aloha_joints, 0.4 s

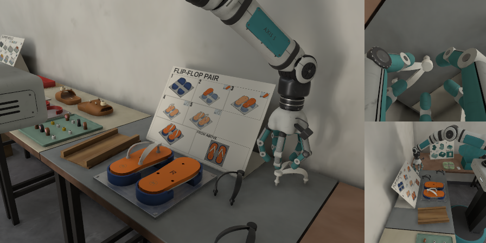R joints 25 72 53 0 55 -108, 699 -296 88, 0 0 -100, 12 99 0, 58, tips 0 -37 147, 35 -11 147, 22 30 146, -21 30 147, -35 -11 147. Torso joints 802. Base. Camera -12 -563 459, 69 63 -36, 68 -73 3
[0.436, 1.256, 0.924, 0.005, 0.956, -1.891, 0.37, 0.000, -0.037, 0.147, 0.035, -0.011, 0.147, 0.022, 0.030, 0.146, -0.021, 0.030, 0.147, -0.035, -0.011, 0.147, 0.802, 0.000, 0.000, 0.000]

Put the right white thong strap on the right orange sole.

[0.434, 1.291, 0.896, 0.005, 0.948, -1.888, 0.37, 0.000, -0.037, 0.147, 0.035, -0.012, 0.146, 0.022, 0.030, 0.146, -0.022, 0.031, 0.147, -0.035, -0.011, 0.147, 0.802, 0.000, 0.000, 0.000]
